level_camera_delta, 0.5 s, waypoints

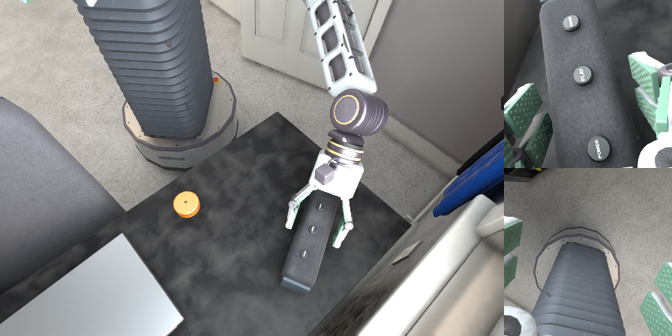R -354 291 547, 0 100 0, -100 0 9, 112. L 120 542 188, -27 72 -64, -92 0 39, 81. Camera 981, -1 86 51, 100 1 0

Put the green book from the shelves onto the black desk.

R500500500500500500500 L501495503500500500507
